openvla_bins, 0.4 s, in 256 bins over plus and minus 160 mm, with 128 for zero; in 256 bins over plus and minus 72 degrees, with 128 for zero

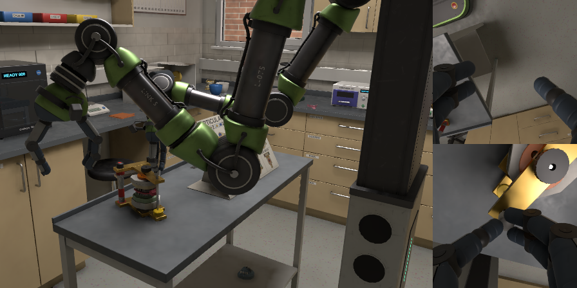R -181 68 1176, -3 95 31, 14 -31 94, 2, tips 0 -10 145, 12 8 147, -12 9 147. L -284 37 739, -2 96 29, -84 14 -52, 60, tips 0 39 145, 12 -38 146, -12 -38 147. Base. Camera 590, 2 -96 -29

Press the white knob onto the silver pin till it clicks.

130 137 131 128 128 128 0 128 127 128 128 128 128 128 127 127 129 128 128 128 128 128 122 128 128 128 128 128 128 128 128 128 128 128 128
